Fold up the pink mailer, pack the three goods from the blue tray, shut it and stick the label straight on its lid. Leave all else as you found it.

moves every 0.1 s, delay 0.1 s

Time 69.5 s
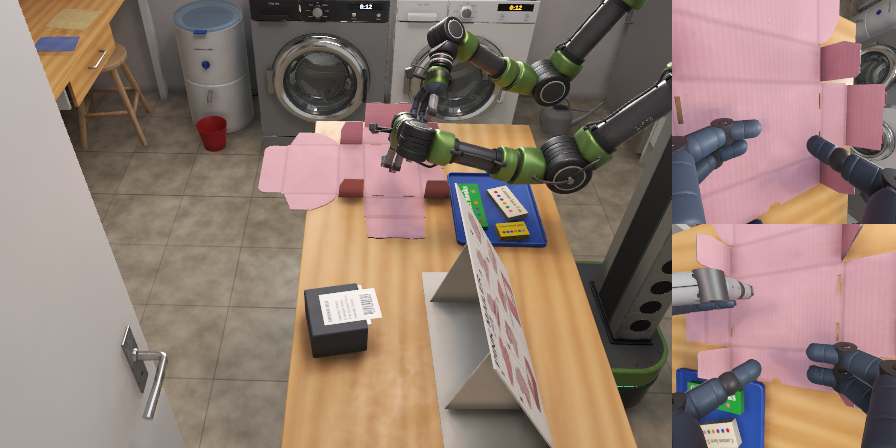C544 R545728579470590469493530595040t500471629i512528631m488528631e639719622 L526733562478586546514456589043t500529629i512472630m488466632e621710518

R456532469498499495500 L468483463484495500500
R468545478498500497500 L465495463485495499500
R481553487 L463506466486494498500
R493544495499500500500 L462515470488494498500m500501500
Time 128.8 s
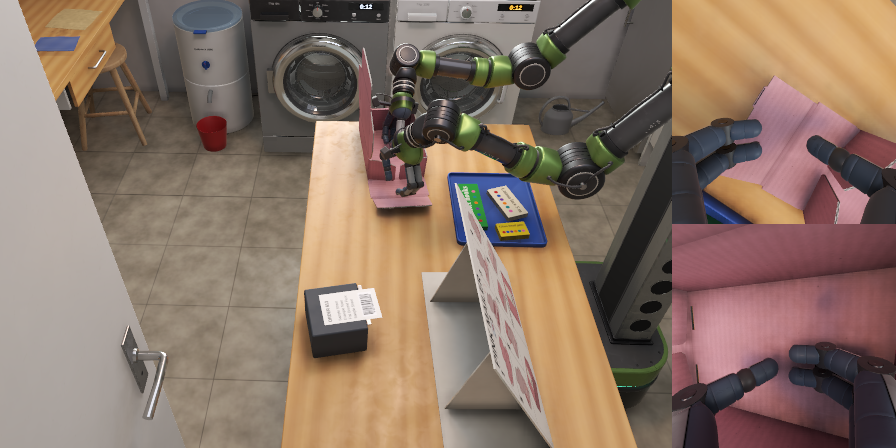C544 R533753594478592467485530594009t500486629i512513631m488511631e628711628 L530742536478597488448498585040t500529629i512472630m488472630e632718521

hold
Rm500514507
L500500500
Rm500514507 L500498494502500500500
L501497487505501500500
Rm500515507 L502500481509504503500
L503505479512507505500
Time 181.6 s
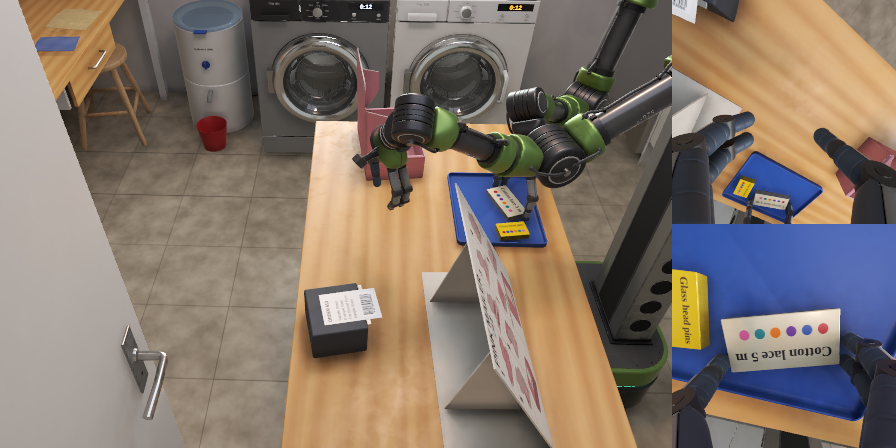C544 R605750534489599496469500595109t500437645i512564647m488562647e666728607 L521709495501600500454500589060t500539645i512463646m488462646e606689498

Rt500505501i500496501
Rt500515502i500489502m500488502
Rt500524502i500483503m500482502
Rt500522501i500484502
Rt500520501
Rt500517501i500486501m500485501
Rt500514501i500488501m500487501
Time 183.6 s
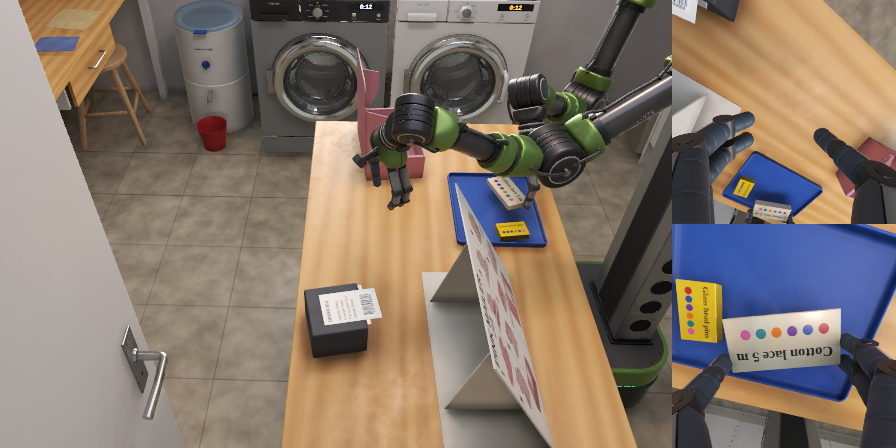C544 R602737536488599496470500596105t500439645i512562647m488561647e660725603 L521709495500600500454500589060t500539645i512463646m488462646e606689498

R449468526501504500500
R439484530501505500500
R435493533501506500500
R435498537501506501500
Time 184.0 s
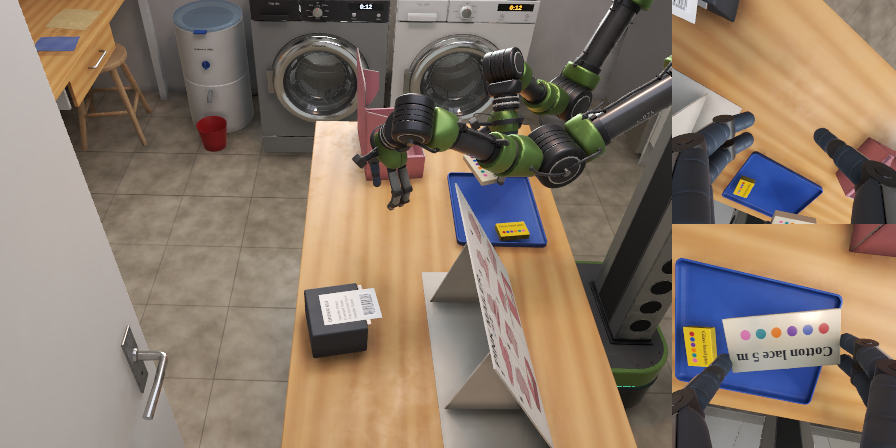C544 R582729546489599497476500597105t500439645i512562647m488561647e647720602 L521710495500600500454500589060t500539645i512463646m488462646e606689498

R437499540501506501500
R440499543500505501500
R442499547500506501500
R444499550500506501500
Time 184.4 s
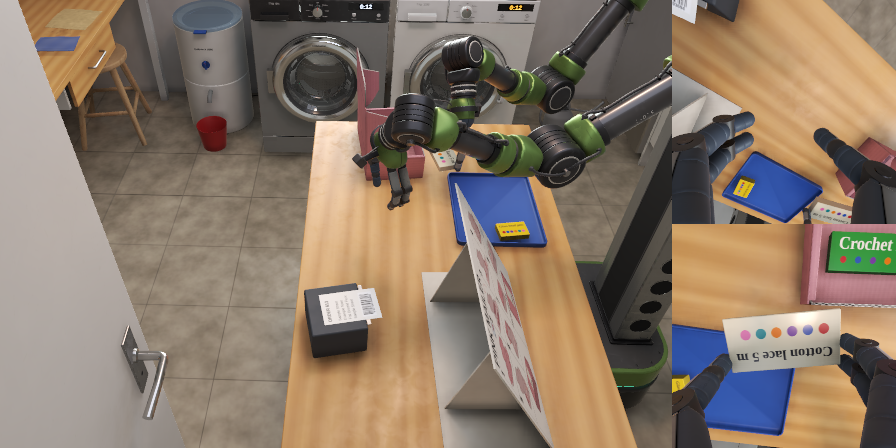C544 R561729560489599499482499598105t500439645i512562647m488561647e635714606 L521710495500600500454500589060t500539645i512463646m488462646e606689498

R447499553500506501500
R450499556499506500500
R454501557499505500500
R462514552499505501500
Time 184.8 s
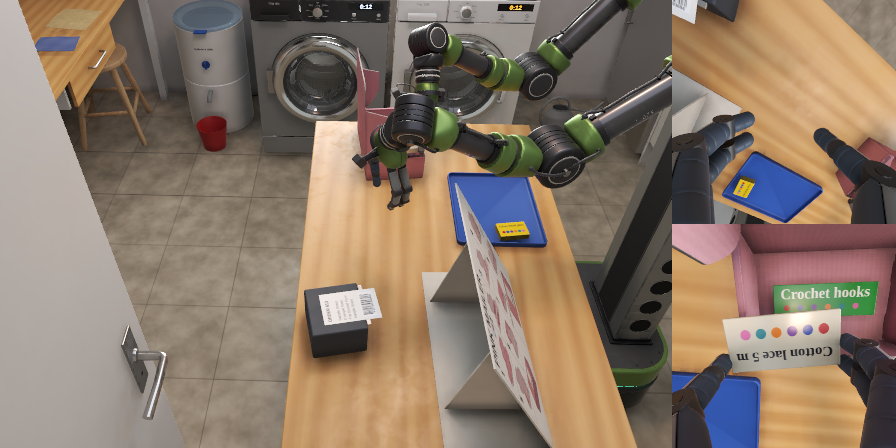C544 R542729579489599499489500599105t500439645i512562647m488561647e625707614 L521710495500600500454500589060t500539645i512463646m488462646e606689498

R470528543500504501500
R483539527
R493539513
R499534504
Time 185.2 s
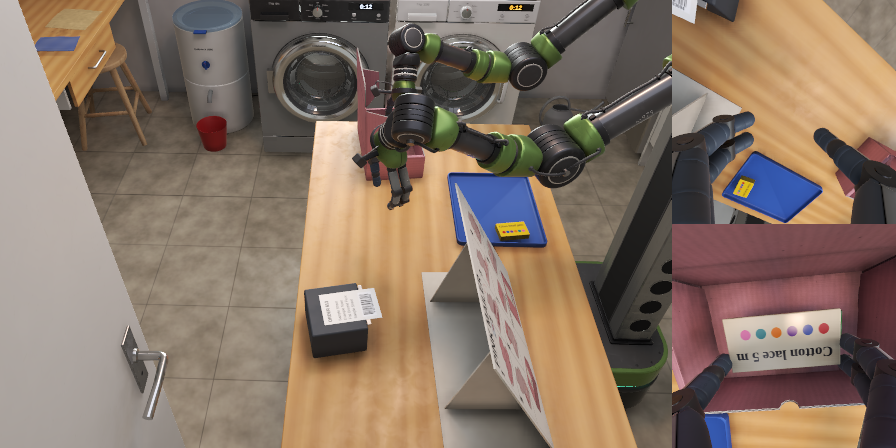C544 R534740590489599499493500600105t500439645i512562647m488561647e623706619 L521709495501600500454500589060t500539645i512463646m488462646e606689498

R501525501
R502514501t500507501m500493501
R502506501
hold
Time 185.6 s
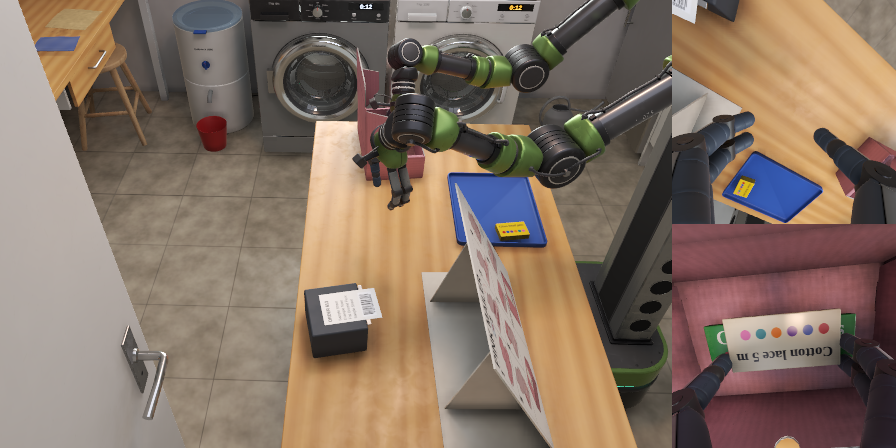C544 R534747590488599499493500600105t500439645i512562647m488561647e624707619 L521709495501600500454500589060t500539645i512463646m488462646e606689498

hold
Rt500504501i500498501m500496501
Rt500501500i500500501m500501500
Rt500498500i500502500m500502500
Rt500497500i500503500m500503500
Rt500496500i500504500m500503500
Rt500494500i500505500m500504500
Ri500502500
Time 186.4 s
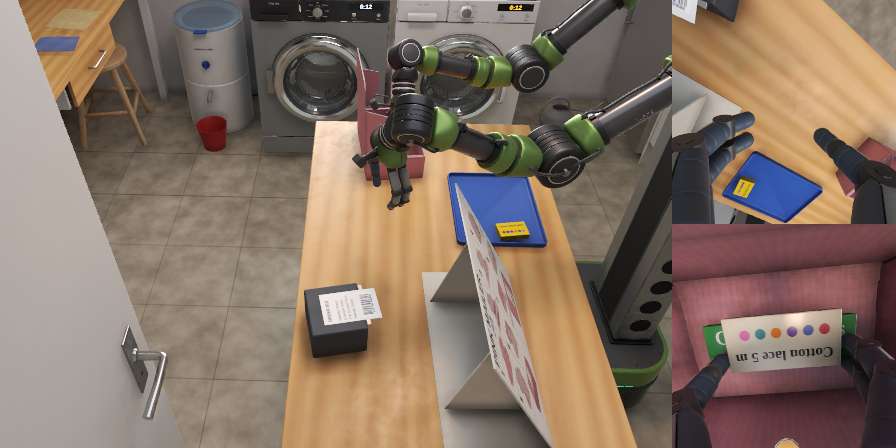C544 R534747590488599499493500600115t500434645i512567647m488566646e624708619 L521709495501600500454500589060t500539645i512463646m488462646e606689498

hold
hold
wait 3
R502471502500500501500 L524504511500492500500t500508500i500491500m500492500
R503445508499501503500 L547509521500484500500t500514500i500485500m500486500
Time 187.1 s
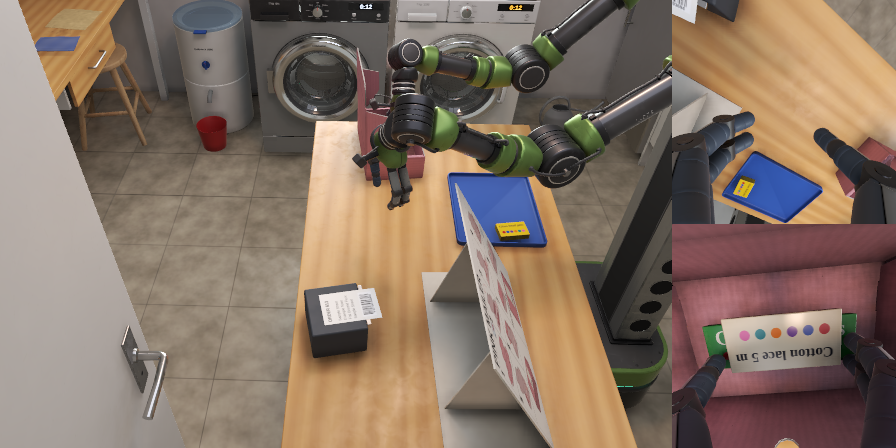C544 R534747590488599499493500600120t500431645i512567647m488568646e624707619 L521709495501600500454500589060t500539645i512462646m488462646e607691498

R510438527499504509500 L564513530500478500500i500487500
R520453548498506516500 L569512532500476500500
R531475564498508522500 L570513531500475500500m500497500
R540489571498509525500 L571513529500475500500
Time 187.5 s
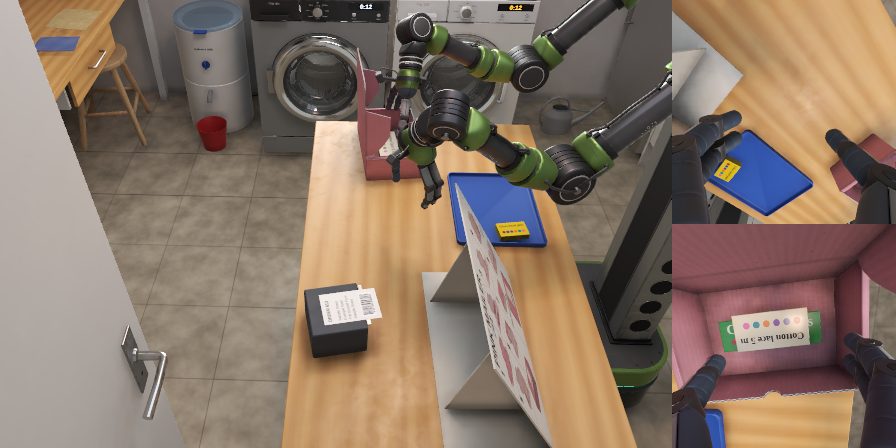C544 R538729600475597498497501600120t500431645i512567647m488568646e632714625 L542714504500600500433500574087t500552645i512449647m488449646e625711505

R549494570500510526500 L572514521500474499500
R556491565501511526500 L573515512500474499500
R563483556503511525500 L574516503500473499500
R567476548504510524500 L574517499500473499500
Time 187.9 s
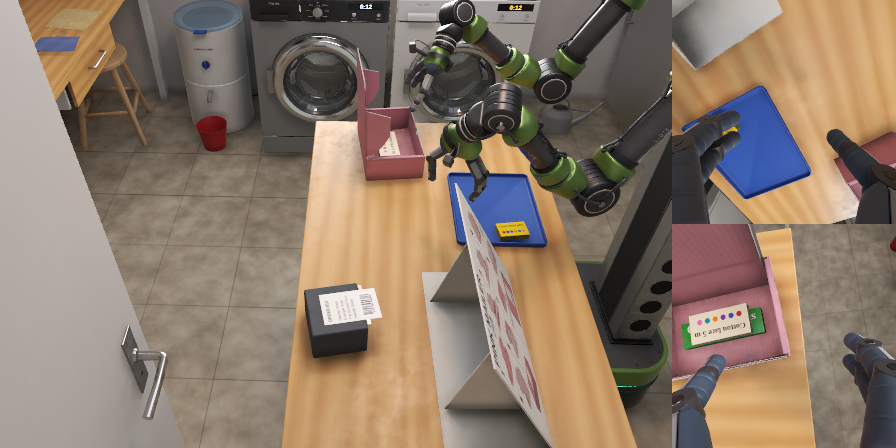C544 R556724626444583503510503599120t500431645i512567647m488568646e659728631 L569720510499600500412499547088t500553645i512448647m488448647e646725511

R569468540506510523500 L574517497500472499500
R566466534506509521500 L571521497500473499500
R547474522505507514500 L559533497500478499500
L544543498500484499500
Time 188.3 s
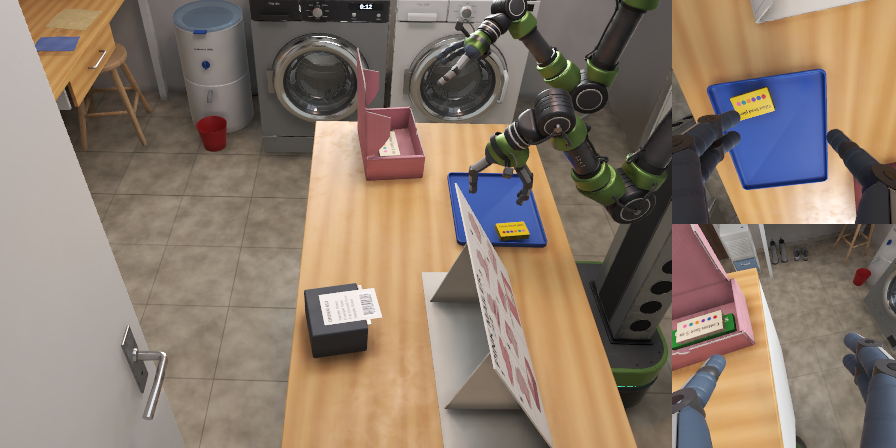C544 R576714637427567513519501598120t500431645i512567647m488568646e684733628 L591726510499600501402499520088t500553645i512448647m488448647e672732515

R507496503 L525536499499491499500
hold
L503506500
L501501500500500500500
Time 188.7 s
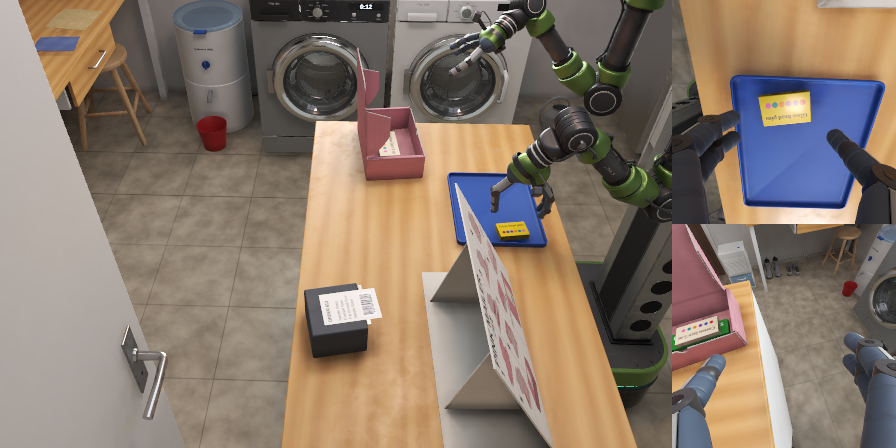C544 R579712639425565516521500598120t500431645i512567647m488568646e686733628 L600736509500600500400500509088t500553645i512448647m488448647e685733517

hold
hold
hold
hold
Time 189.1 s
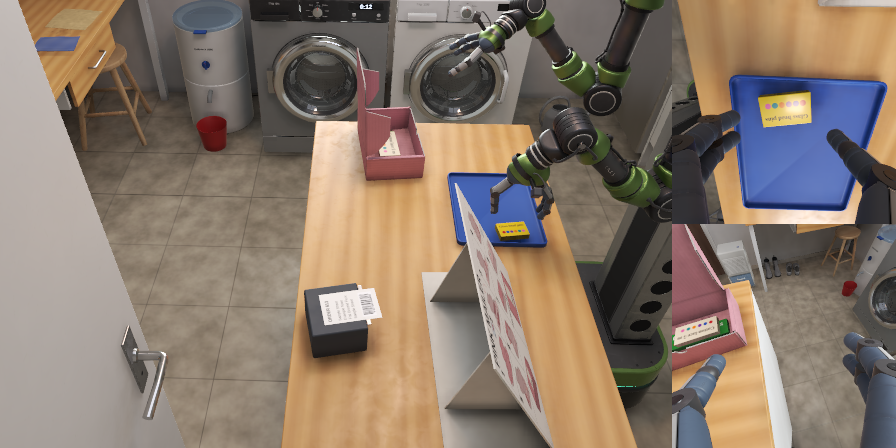C544 R579712639426565516521500598120t500431645i512567647m488568646e686733628 L600737509500600500400500509088t500553645i512448647m488448647e685733517

L500500499
hold
hold
hold
L500512499
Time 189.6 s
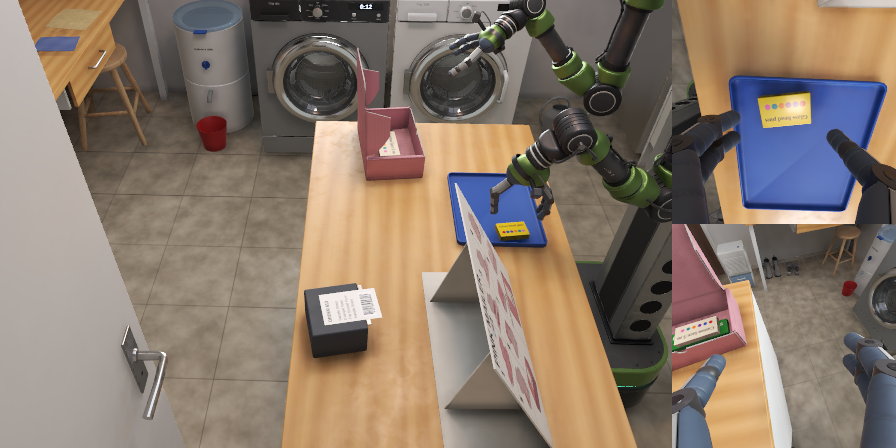C544 R579712639426565516521500598120t500431645i512567647m488568646e686733628 L599737509500600500400500509088t500553645i512448647m488448647e685733517

L499525499
L498532498
L499529499
L500523499
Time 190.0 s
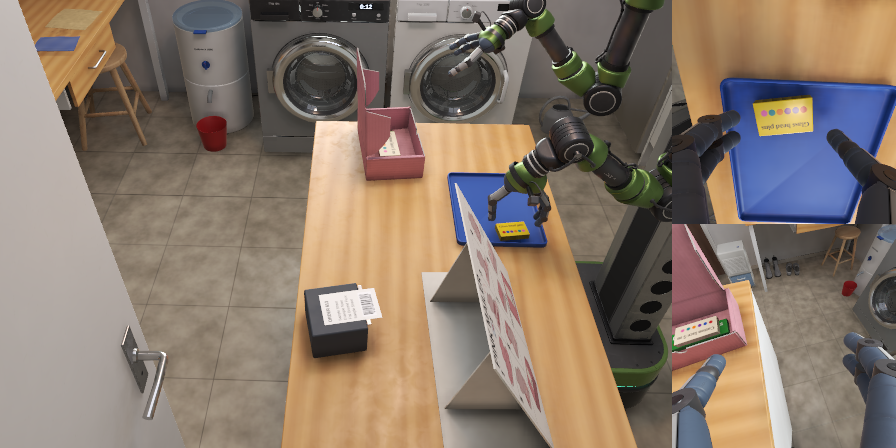C544 R579712639426565516521500598120t500431645i512567647m488568646e686733628 L599745508501600500400501509088t500553645i512448647m488448647e690733518

L500517500
L501510500
hold
L501501500
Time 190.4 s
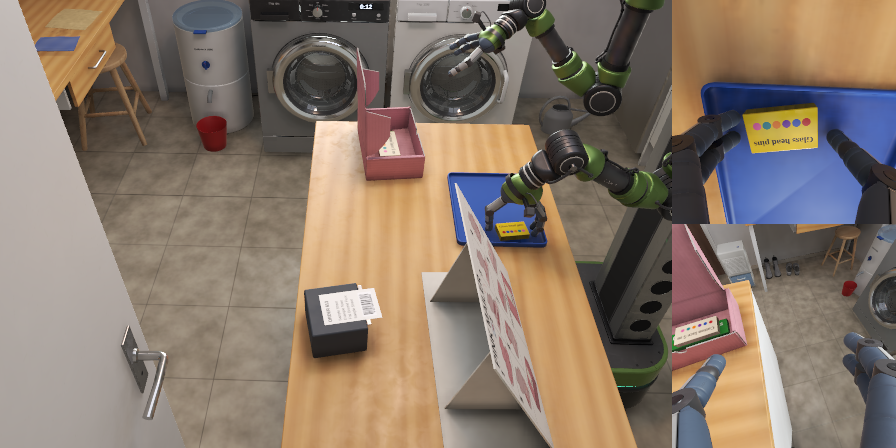C544 R579712639426565516521500598120t500431645i512567647m488568646e686733628 L599751508501600500400501509088t500553645i512448647m488448647e693732518

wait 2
Lt500491500i500509500m500509500
Lt500488500i500512500m500512500
Lt500499500i500501500m500501500
Lt500493500i500506500m500506500
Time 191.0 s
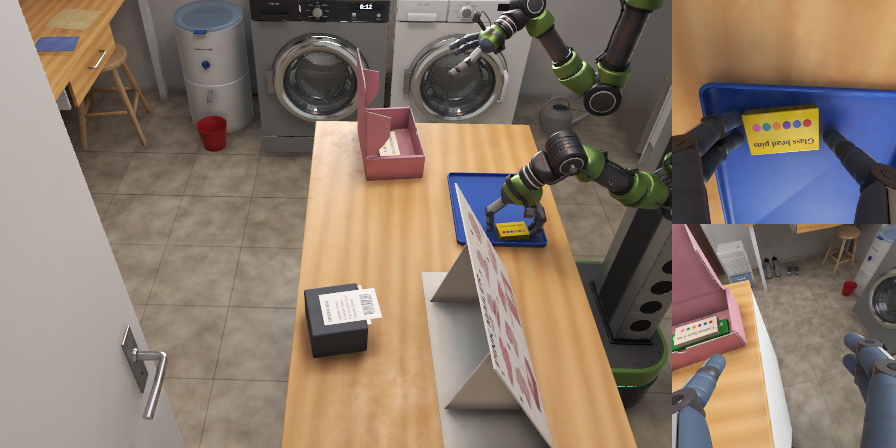C544 R579712639426565516521500598120t500431645i512567647m488568646e686733628 L599750508501600500400501509072t500545645i512455646m488456646e693732518

Lt500483498i500513499m500512499
Lt500472495i500522498m500522498
Lt500478496i500520498m500516498
Lt500481497i500519498
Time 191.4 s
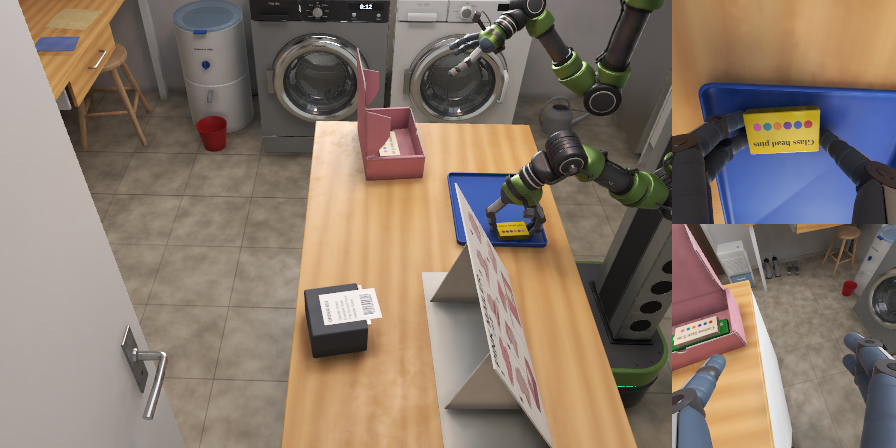C544 R579712639426565516521500598120t500431645i512567647m488568646e686733628 L599750508501600500400501509065t500540645i512456646m488460646e693732518

Lt500485498i500516499m500512499
Lt500488499i500514499m500510499
Lt500489499i500513499m500509499
Lt500490499i500512499m500508499
Li500513499
Lt500490499m500507499
hold
Li500512499m500507500
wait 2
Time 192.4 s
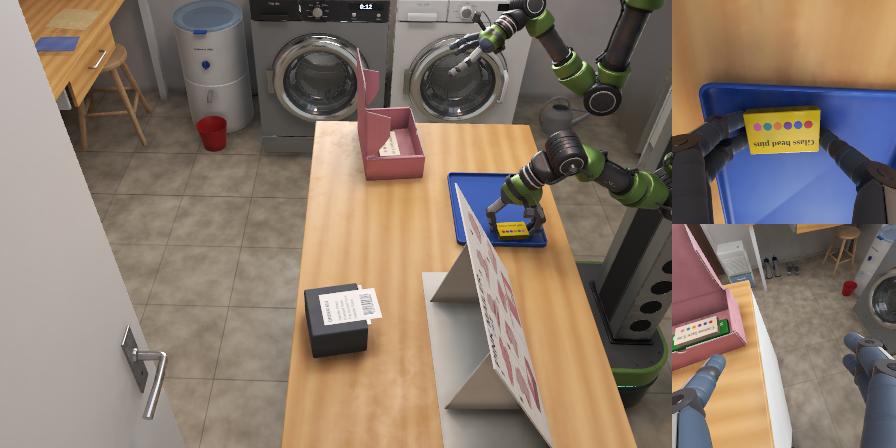C544 R579712639426565516521500598120t500431645i512567647m488568646e686733628 L599750508501600500400501509066t500541645i512456646m488459646e693732518

Rt500509500i500493499m500491500 L500485500
Rt500513500i500489499m500487500 L498469502
Rt500512500i500489499m500488500 L491451509500502500500
Rt500512500i500488500m500488500 L482444518500505500500
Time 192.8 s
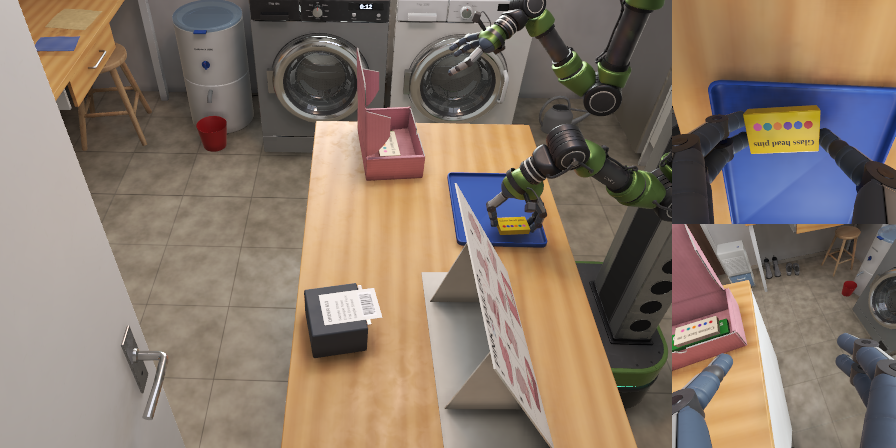C544 R579712639426565516521500598098t500442645i512557646m488557646e686733628 L597742509500600500401500510066t500541645i512456646m488459647e687733517

Rt500512500i500487500m500487500 L466453526500509500500
Rt500512500i500487500m500487500 L451469533500512500500
Rt500512500i500488500m500488500 L441485537500514500500
Rt500512500i500488500m500488500 L437493539500515500500
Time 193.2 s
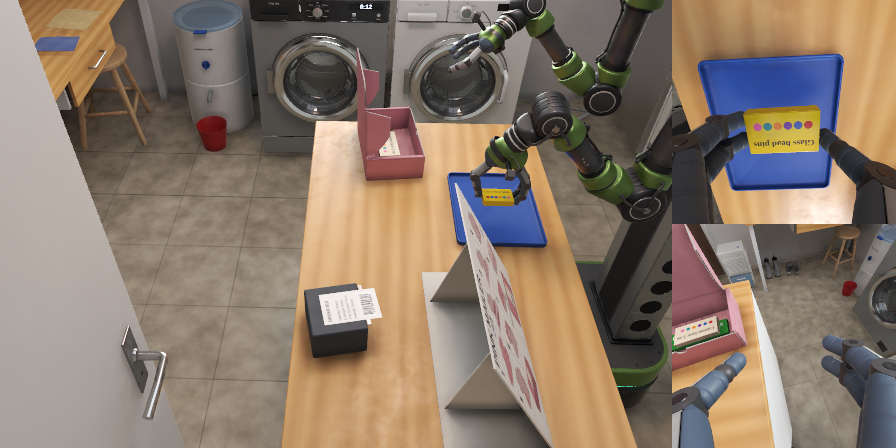C544 R579712639426565516521500598069t500456645i512543646m488542646e686733628 L582730520501600500403501523066t500541645i512456646m488460647e664731517

Rt500512500i500488500m500488500 L438497543500515500500
Rt500512500i500488500m500488500 L440499547501515500500
Rt500512500i500488500m500488500 L444499551501515501500
Rt500512500i500488500m500488500 L447500554501514501500
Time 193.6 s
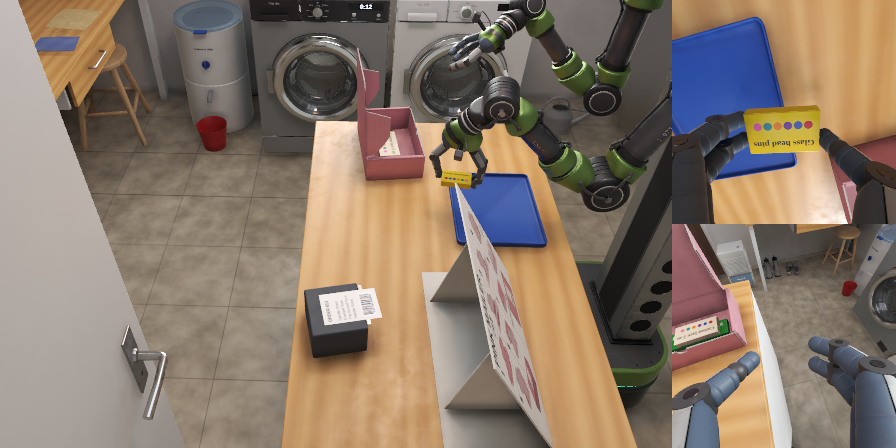C544 R579712639426565516521500598041t500470646i512529646m488529647e686733628 L561729535502600499408502540066t500541645i512456646m488460647e645725521

Rt500512500i500488500m500488500 L454500560501515501500
Rt500512500i500488500m500488500 L462500565501515501500
Rt500511500i500488500m500488500 L476499570501515502500
Rt500504499i500497499m500497499 L487499574501515502500
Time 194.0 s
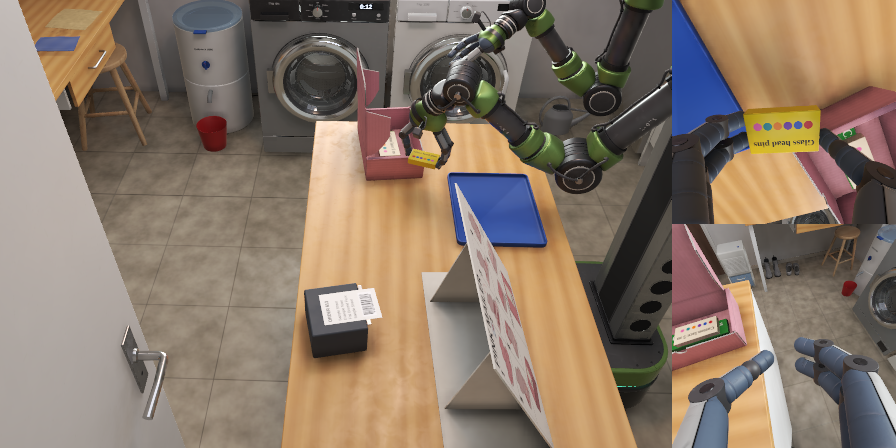C544 R579712639426565516521500598013t500485646i512515647m488515647e686733628 L547729557501600499417502555066t500541645i512456646m488460647e633717530

Rt500511496i500492497m500491497 L491500575501515501500
Rt500502500i500499500m500499500 L486501573501514501500
R501499500t500509497i500493498m500493498 L470507561501512501500
Rt500513494i500489496m500489496 L458515547501509501500
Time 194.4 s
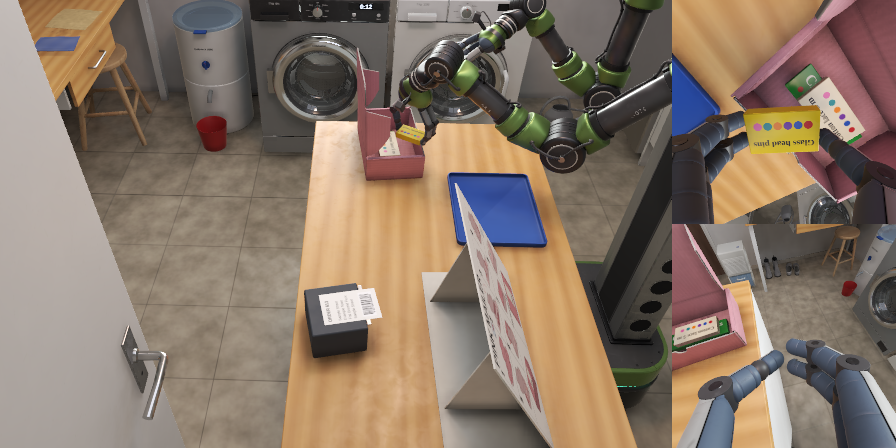C544 R579712639426565516521500598002t500491644i512511645m488510645e686733628 L541730582501600499427501569066t500541645i512456646m488460647e626710540

Rt500499501i500501501m500500501 L463527528
Rt500502500i500498500m500498500 L476535513501503501500
Rt500492504i500504503m500505503 L491534503
R502499499500500501500 L498526499
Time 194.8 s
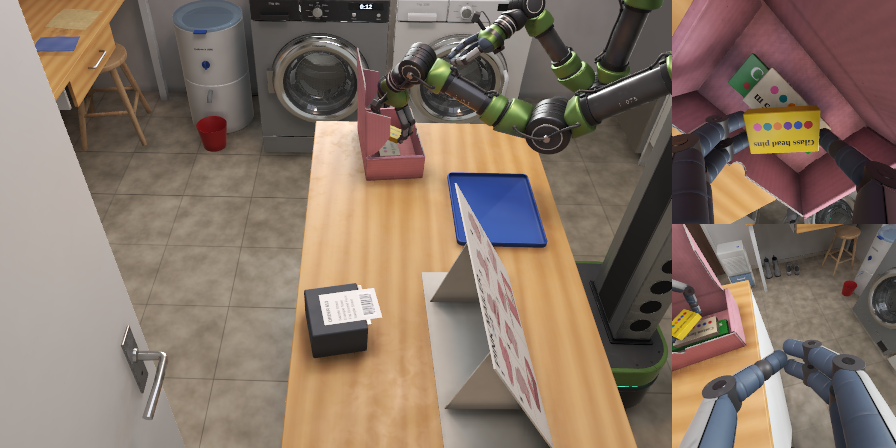C544 R579712639426565516521500598000t500495643i512507645m488507645e686733628 L531740590501600500431501572066t500541645i512456646m488460647e620703544

R502499499m500503501 L501515498
hold
L500502499
hold
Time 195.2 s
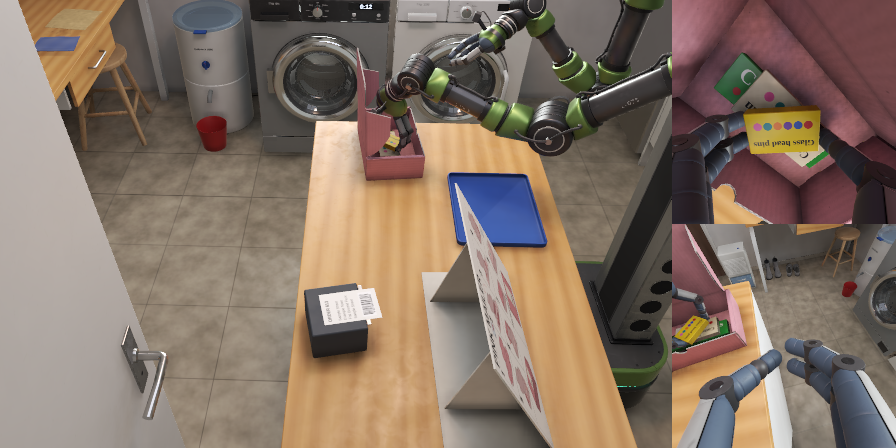C544 R579712639425564516521500598003t500489646i512510647m488510646e687733627 L531744590500600500431500572066t500541645i512456646m488460647e621704544

hold
R501499499
hold
hold
R501499498 L502499499
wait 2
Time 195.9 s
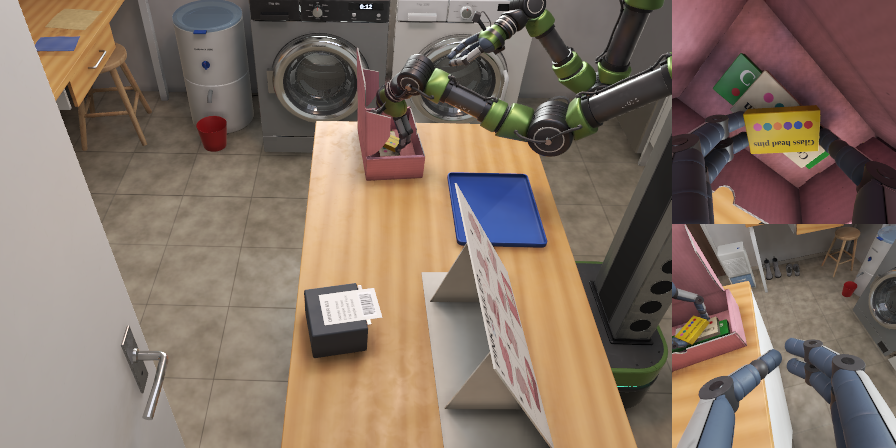C544 R579712639425564516521500598003t500489646i512510647m488510646e687733627 L531744590500600500431500572066t500541645i512456646m488460647e621704543

R501500499 L501499499
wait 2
Lt500495500i500506500m500504500
Lt500501500i500500501m500500501
L501499499t500501500i500498500m500498500
Lt500502500i500497500m500497500
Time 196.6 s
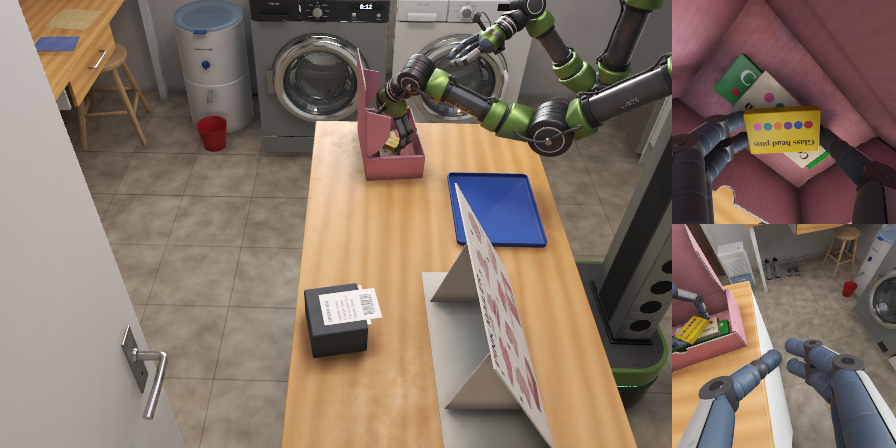C544 R579712639425564516521500598003t500489646i512510647m488510646e687733627 L531744590500600500431500572069t500543645i512455647m488459647e621704543

Lt500503500i500496500m500496500
Lt500506500i500496500m500495500
Lt500505500i500499500
hold
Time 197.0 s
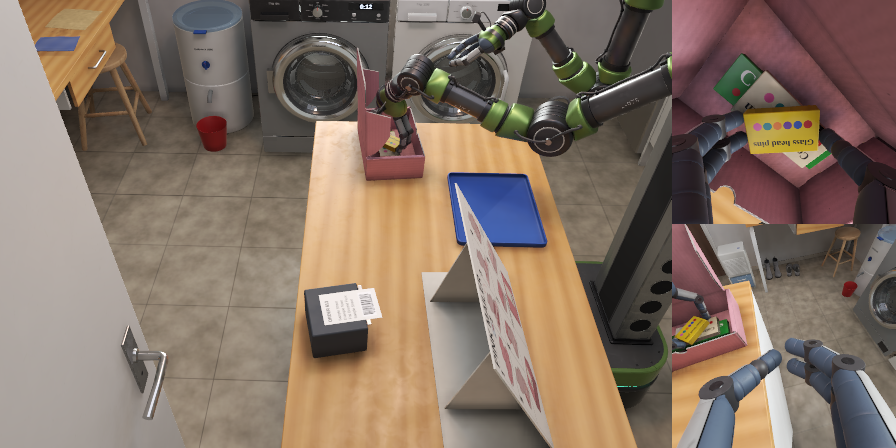C544 R579712639425564516521500598003t500489646i512510647m488510646e687733627 L531744590500600500431500572077t500547645i512451647m488454647e621704543

hold
hold
Li500501500
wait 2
R481492488500496504500 L506474500500502501500t500494500i500505500m500504500
R461485477500491508500 L511452500500504504500
R446478468500488511500 L513448501500511510500i500505500m500504500
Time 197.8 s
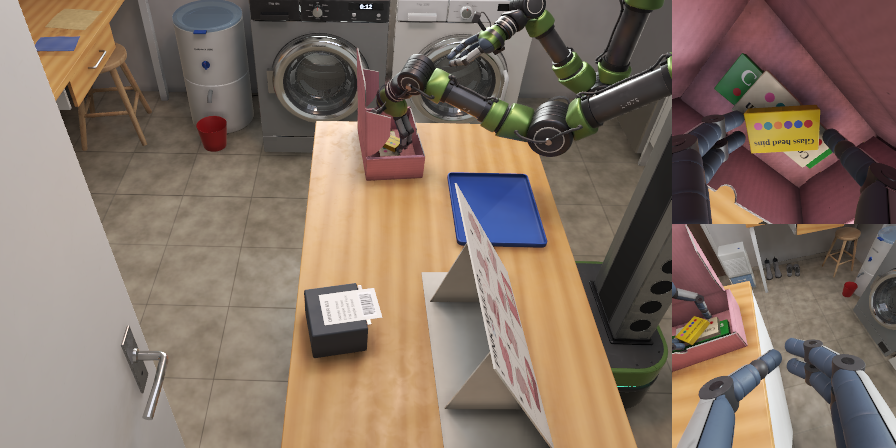C544 R576711637423562515519501598003t500489646i512510647m488510646e683733629 L532740590499600500432499573075t500546645i512454647m488454647e622704544

R444476465500488512500 L513464501499517516500t500495500i500505500m500504500
R445474462500488512500 L512481502499522520500t500495500i500505500m500504500
R448472460499488512500 L511492502499523523500t500495500i500505500m500505500
R450469458499488512500 L512498502499523525500t500495500i500505500m500505500
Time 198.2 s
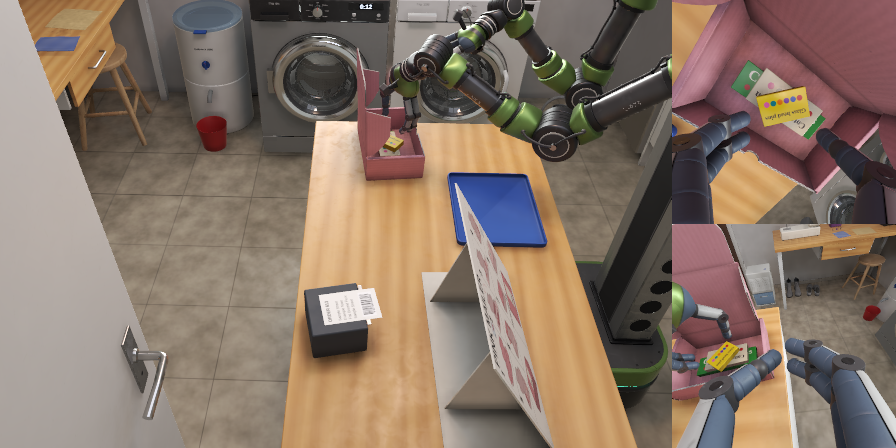C544 R556703625414552503505502600003t500489646i512510647m488510646e667730630 L535728591480598501449488585064t500540645i512460647m488459647e629711542

R452468456498489512500 L513500502498522526500t500495500i500505500m500505500
R455467454498489511500 L514500501498521527500t500495500i500505500m500505500
R458466452498489511500 L516500501498520528500t500495500i500505500m500505500
R461463451498490511500 L519500500498518528500t500495500i500505500m500505500
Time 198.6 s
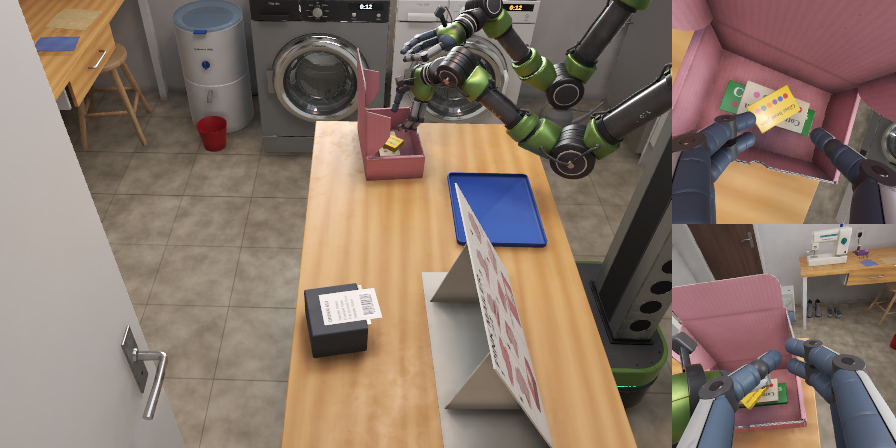C544 R539692610409540491491504600003t500489646i512510647m488510646e652726629 L539727592452587509479479595052t500534645i512465647m488464647e642721536

R463463450498490511500 L521498499498517529500t500495500i500505500m500505500
R461465452498491510500 L524493497498515531500t500495500i500505500m500506500
R456470456498492509500 L527488496498513532500t500495500i500505500m500506500
R446480467498495506500 L528482494498512532500t500495500i500506500m500506500
